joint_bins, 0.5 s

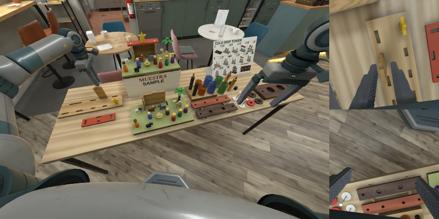R joints 91 65 -74 122 100 -104 59, 479 -352 280, 0 0 -100, 0 100 0, 128. L joints 82 58 -78 78 -95 94 -55, 653 508 173, 0 0 -100, -96 -28 0, 27. Torso joints 662. Base. Camera 129 8 639, 60 7 -80, 11 -99 0

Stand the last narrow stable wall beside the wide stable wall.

128 128 128 128 128 128 128 255 126 129 128 123 127 126 131 53 128 128 128 128
